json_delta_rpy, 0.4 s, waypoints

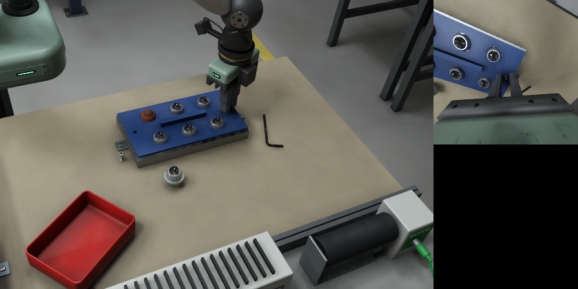R 459 475 47, 0 1 -100, -46 89 0, 16. Camera 1154 51 751, -60 36 -71, 42 90 9

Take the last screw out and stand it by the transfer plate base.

{"arm": {"position": {"x": -0.2, "y": 0.2, "z": -0.6}, "rotation": {"roll": -0.1, "pitch": 0.0, "yaw": -51.2}}}
